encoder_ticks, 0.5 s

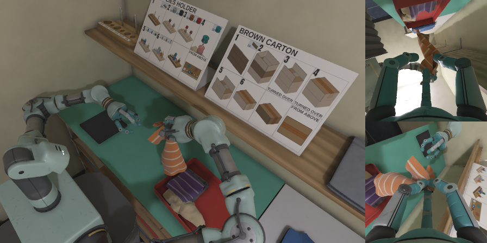R joints 118 40 -91 103 152 -63 41, 460 -11 399, 5 78 -62, 78 35 51, 2, tips 0 -5 148, 7 6 147, -8 9 148. L joints 55 71 -50 110 -53 62 24, 449 198 253, 14 -95 -27, 95 21 -25, 35, tips 0 26 146, 22 -13 147, -22 -13 147. Torso joints 294. Base. Camera 47 -437 1043, 53 46 -71, 70 -71 6
3389,2505,1018,3216,3780,1328,2511,2,0,-5,148,7,6,147,-8,9,148,2678,2852,1479,3299,1443,2754,2321,35,0,26,146,22,-13,147,-22,-13,147,294,0,0,2048

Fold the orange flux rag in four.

3366,2536,1011,3263,3747,1435,2561,39,0,25,126,-24,-14,118,26,-15,117,2678,2852,1479,3299,1443,2753,2321,35,0,26,146,23,-13,147,-22,-13,147,294,0,0,2048
